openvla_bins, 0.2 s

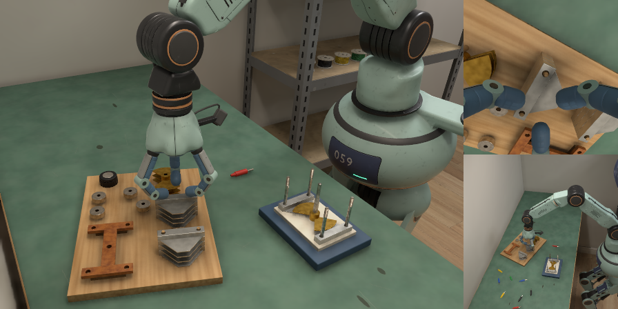R -92 63 720, -2 88 47, 16 47 -87, 33, tips 0 -24 133, 21 12 133, -21 12 133. Base. Camera 497, 3 -86 -52

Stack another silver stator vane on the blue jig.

127 129 128 128 125 127 59 128 128 128 128 128 128 128 128 128 128 128 128
